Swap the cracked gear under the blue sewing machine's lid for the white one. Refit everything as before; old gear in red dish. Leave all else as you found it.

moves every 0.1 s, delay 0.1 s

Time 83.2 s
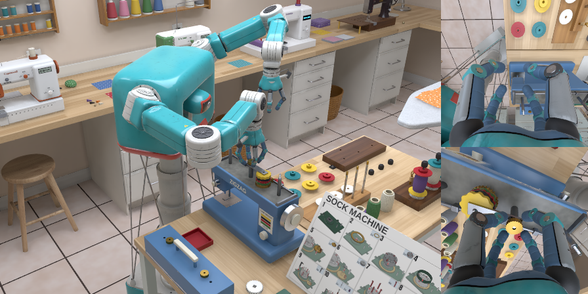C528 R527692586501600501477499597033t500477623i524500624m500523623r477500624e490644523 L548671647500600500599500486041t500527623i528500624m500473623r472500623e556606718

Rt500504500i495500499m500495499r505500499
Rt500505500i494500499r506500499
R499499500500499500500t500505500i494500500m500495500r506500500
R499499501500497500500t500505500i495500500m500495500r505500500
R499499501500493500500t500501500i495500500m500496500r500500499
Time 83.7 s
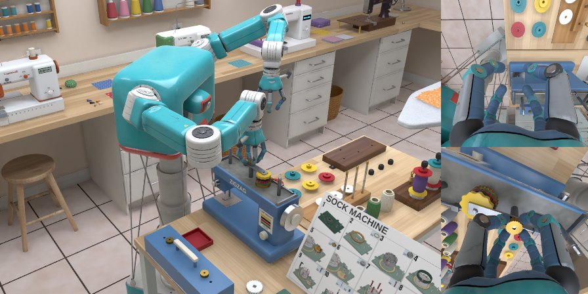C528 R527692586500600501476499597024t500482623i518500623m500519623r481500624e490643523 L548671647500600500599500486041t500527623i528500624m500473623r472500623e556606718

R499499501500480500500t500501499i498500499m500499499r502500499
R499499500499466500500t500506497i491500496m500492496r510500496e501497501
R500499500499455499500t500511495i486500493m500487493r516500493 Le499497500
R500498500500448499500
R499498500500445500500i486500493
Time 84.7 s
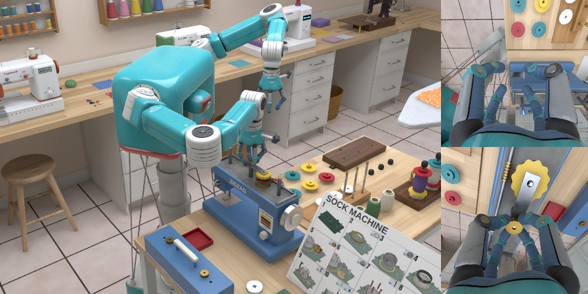C528 R528692586500600501405501470020t500483623i516500623m500517622r483500623e490643523 L548671647500600500599500486041t500527623i528500624m500473623r472500623e556605718

R499498501499444499500
R499498501500444499500
R499498501500444500500
R499498501499444500500
R499498501499444499500
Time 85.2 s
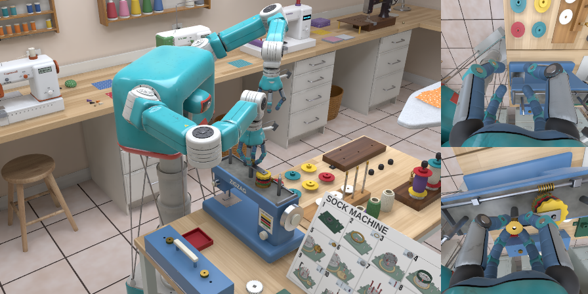C528 R528692586500600501469501405020t500483623i516500623m500517622r483500623e491643523 L548671647500600500599500486041t500527623i528500624m500473623r472500623e556605718

R498498501500444499500
R498498500500443500500
R499498500499443500500
R499498501499444499500t500511495i484499492m500486494r515499493
R499498500499444499500t500509496i486499493m500488495r514499494
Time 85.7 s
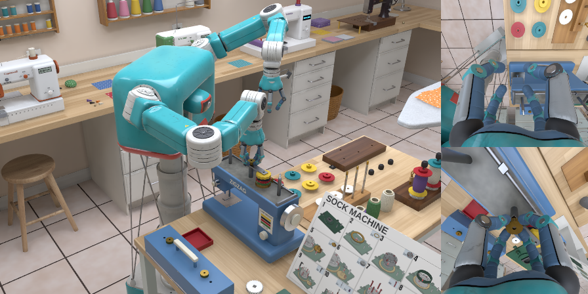C528 R528692586500600501575500434020t500483623i516500623m500517622r483500623e491644523 L548671647500600500599500486041t500527623i528500624m500473623r472500623e556605718

R499498500499444500500i486499493r514499494e501496501
R499498500499444500500i486499493r514499494
R499498500500444500500i486499493r514499493
R499498500500444499500
R499498500499444499500
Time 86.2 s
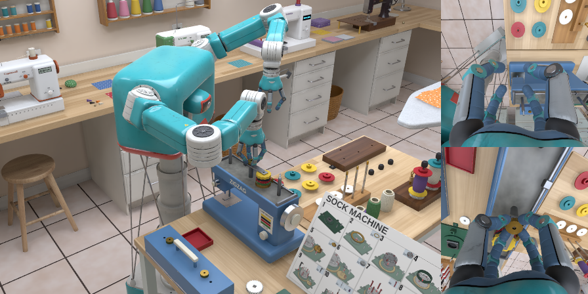C528 R528692586500600501594500533020t500483623i516500623m500517623r483500623e491643523 L548671647500600500599500486041t500527623i528500624m500473623r472500623e556605718

R499498500499448500500
R499498500500467500500
R499498500500488500500
hold
hold
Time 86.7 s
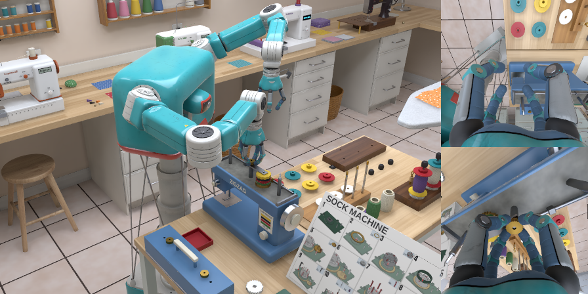C528 R527692586500600501559499581020t500483623i516500623m500517623r483500623e491643523 L548671647500600500599500486041t500527623i528500624m500473623r472500623e556605718

hold
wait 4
R499498500500501500500t500505498i493500497m500493497r507500497
R499498500500504500500t500499500i499500500m500499500r501500500
R499498500500512500500t500498500i501500500m500502500r499500500
R499498500500523500500t500497500i503500500m500503500r497500500
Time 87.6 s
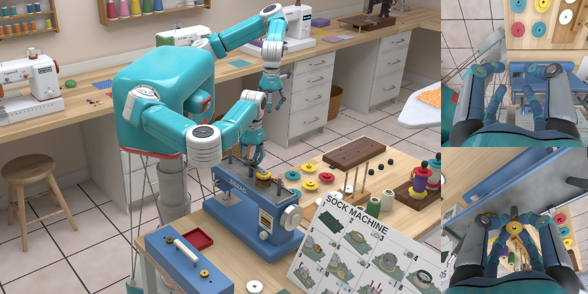C528 R527692586500600501563499578023t500482623i517500624m500518623r482500624e491643523 L548671647500600500599500486041t500527623i528500624m500473623r472500623e556605718

R499498500501538500500t500497500i504500500m500504500r496500500
R499498500501550500500t500497500m500504500
R499499500500556500500i503500500r497500500
R499499500500557500500t500498500
R499499500501557500500
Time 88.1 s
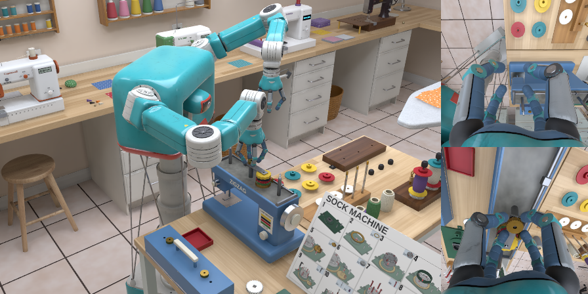C528 R527692586500600500600500505031t500478623i522500624m500523623r478500623e491643523 L548671647500600500599500486041t500527623i528500624m500473623r472500623e556605718

R499499500501557500500e499497499
R499499501501557500500
R499498501501557500500i501500500
R499499500501557501500
R499499500501557501500
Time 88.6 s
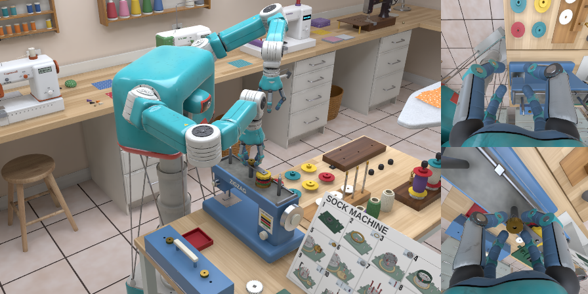C528 R527692586501600501552500415033t500477623i523500624m500523623r477500623e490643523 L548671647500600500599500486041t500527623i528500624m500473623r472500623e556605718

R499499500500557500500
R499498500500557500500
R499498500501557500500
R499499500501557500500
R499499500500557500500
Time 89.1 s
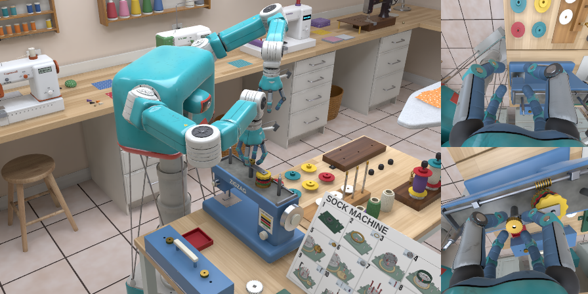C528 R527692586501600501450501413033t500477623i523500624m500523623r477500623e490643523 L548671647500600500599500486041t500527623i528500624m500473623r472500623e556605718

R499498501500557501500e502497502
R499498501501557500500
R500499500501557500500
R499499500501557500500
R499499501500557501500
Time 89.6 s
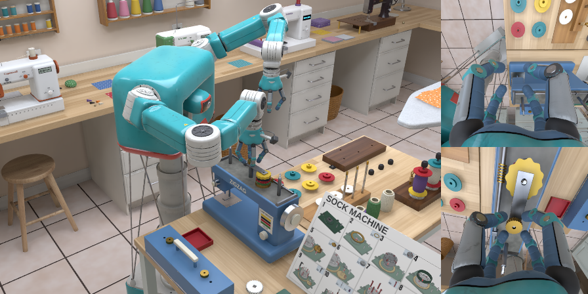C528 R528692586501600501400500503033t500477623i523500624m500523623r477500623e490642523 L548671647500600500599500486041t500527623i528500624m500473623r472500623e556605718

R499499500500557501500
R499499500501557500500
R499499500501557500500
R499499500500553500500
R499498501500533500500
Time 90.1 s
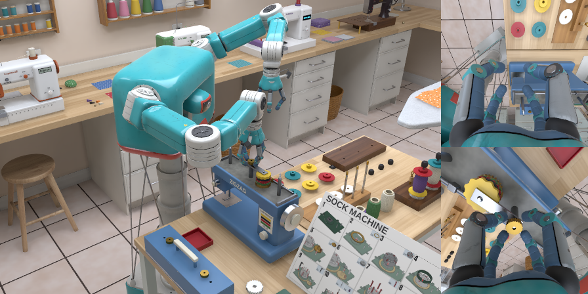C528 R527692586500600501445499584033t500477623i523500624m500523623r477500623e490643523 L548671647500600500599500486041t500527623i528500624m500473623r472500623e556605718

R499498501500512500500
hold
hold
R500499500500499500500t500505500i495500500m500495500r505500500
R500499500500498500500i494500500r506500500
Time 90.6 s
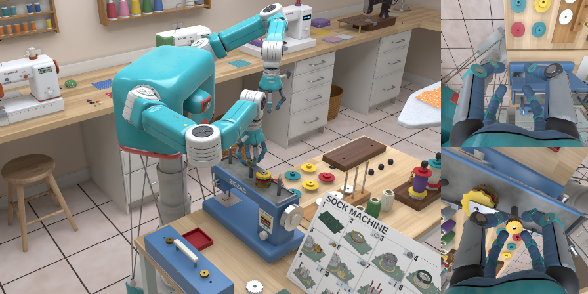C528 R527692586501600501473500596033t500477623i523500624m500523623r477500623e490643523 L548671647500600500599500486041t500527623i528500624m500473623r472500623e556605718

R499499500500497500500t500505500i494500500m500495500r506500500
R499499501500493500500t500505500i494500500m500494500r506500500e500497500
R499498501500480500500t500505500i494500500m500499500r501500500
R499499500500466500500t500503498i494500497m500495497r506500497
R499499500500455500500t500508496i487500493m500488494r513500493
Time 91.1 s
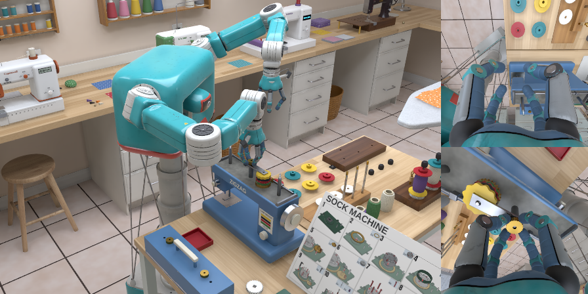C528 R528692586500600501452500588022t500483624i517500625m500519624r482500624e490642523 L548671647500600500599500486041t500527623i528500624m500473623r472500623e556605718

R499499501499448499500t500510494i485500491m500484492r517500491
R499498501499445499500m500486493r516500492
R499498500499444499500i486500493
R499498500500444500500r515500493
R498498500500444500500t500509496
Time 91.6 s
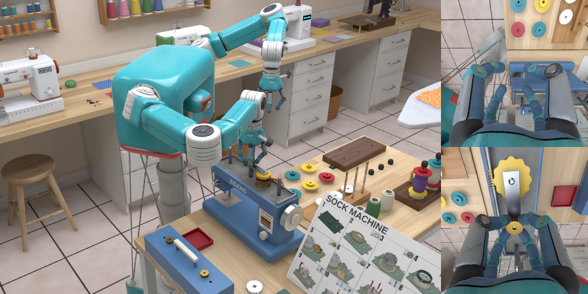C528 R528692586501600501400501508020t500484623i516500623m500517623r483500623e490642523 L548671647500600500599500486041t500527623i528500624m500473623r472500623e556605718

R498498500499445499500
R499498500499445499500t500510495i485500492m500486493r516500492
R499498500499444500500t500511494i483500491m500484492r518500491
R498498500499444500500t500510495i485500492m500486493r516500492
R498498500499444499500
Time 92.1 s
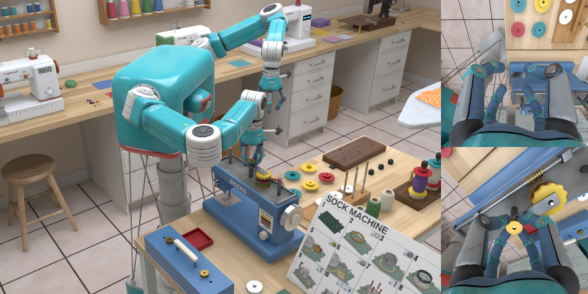C528 R528692586500600501443501418020t500483623i516500623m500517623r483500623e491643523 L548671647500600500599500486041t500527623i528500624m500473623r472500623e556605718

R499498500500444499500t500511494i483500491m500485492r518500491
R499498500500444500500t500513493i481500490m500483491r519500490
R499498500499444500500t500511494i483500491m500484492r517500491
R499498500499444499500t500510495i485500492m500486493r515500492
R499498500499445499500t500509496i486500493m500487494r514500493
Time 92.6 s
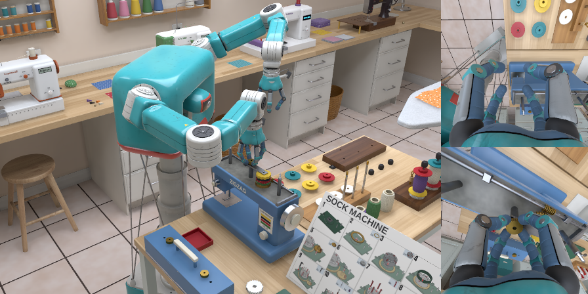C528 R528692586500600501543500410020t500484623i516500623m500517623r483500623e491643523 L548671647500600500599500486041t500527623i528500624m500473623r472500623e556605718

R499498499499445500500
R499498500499444500500
R499498500500444500500t500510495i484500492r515500493
R499498500500444499500t500509495i485500492r514500493
R499498500500444499500
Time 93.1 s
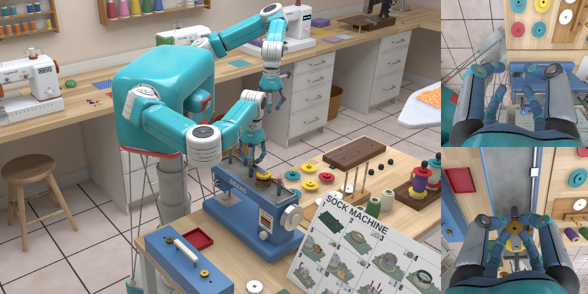C528 R527692586500600501598500482020t500484623i517500623m500517623r483500623e491643523 L548671647500600500599500486041t500527623i528500624m500473623r472500623e556605718

R499498500499444500500
R499498500499444500500
R499498500499448499500
R499498500500468499500
R499498500500488500500
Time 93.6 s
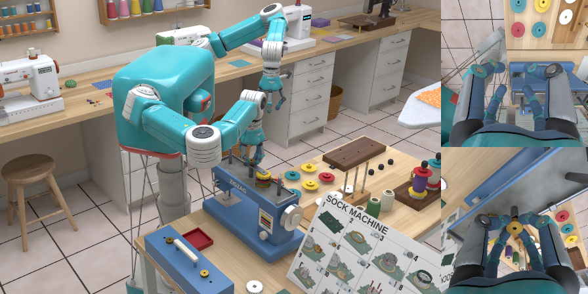C528 R527692586501600501562499579020t500484622i517500623m500517623r483500623e490643523 L548671647500600500599500486041t500527623i528500624m500473623r472500623e556605718

hold
hold
R499498500500502500500t500507497i489500495m500490496r511500495
R499498500500504500500t500502499i496500499m500496499r504500499
R499498500500513500500t500499500i501500500m500501500r499500500
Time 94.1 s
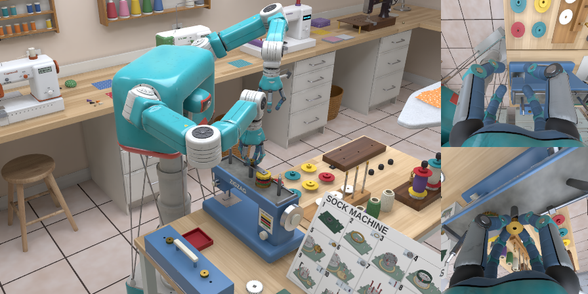C528 R527692586500600501559499580021t500484622i517500623m500518623r483500623e490643523 L548671647500600500599500486041t500527623i528500624m500473623r472500623e556605718

R499498500500524500500t500498500i502500500m500502500r498500500
R499498500500538500500t500497499i503500499m500503499r497500499
R499499500501550500500t500496500i503500500m500503500r496500500e500497500
R499499501501556500500t500497500i503500500m500503500r497500500
R499498501501557501500i503500500m500502500r497500500
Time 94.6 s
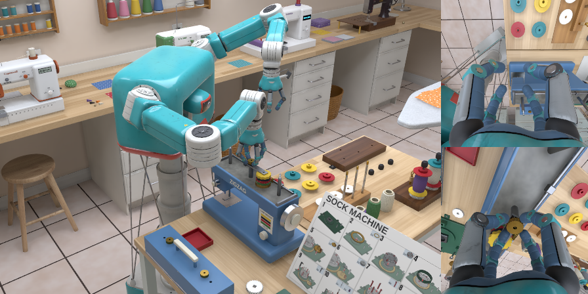C528 R527692586501600501593499537027t500480622i520500623m500521623r480500623e490643523 L548671647500600500599500486041t500527623i528500624m500473623r472500623e556605718

R500498500501556500500t500499501
R499499500500557500500t500499501
R499499500500557501500
R499499500501557500500t500499500
R499499500501557500500
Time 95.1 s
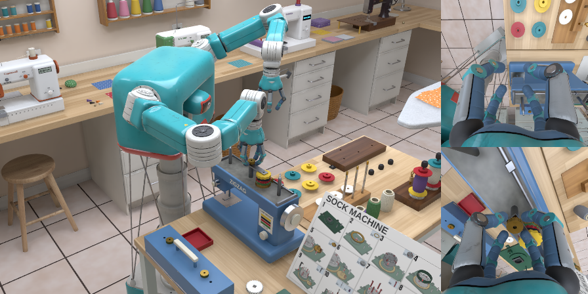C528 R527692586500600500570500428032t500478623i523500623m500523623r477500623e491643523 L548671647500600500599500486041t500527623i528500624m500473623r472500623e556606718

R499498500501557500500
R499498500501557500500
R499499501500556500500
R499499501500556501500
R500499500501557500500
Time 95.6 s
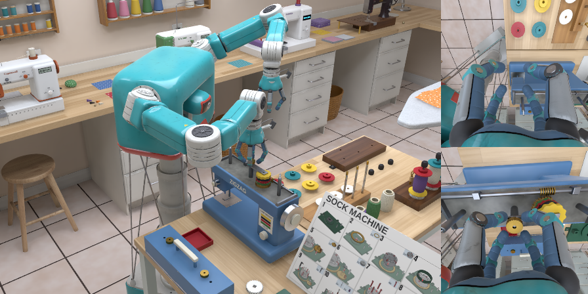C528 R527692586500600500471500404032t500477623i523500623m500523623r477500623e490643523 L548671647500600500599500486041t500527623i528500624m500473623r472500623e556606718

R500499500501557500500
R499499500501557500500e499496499
R499498501500557500500
R499498501500557501500
R499499500501556501500
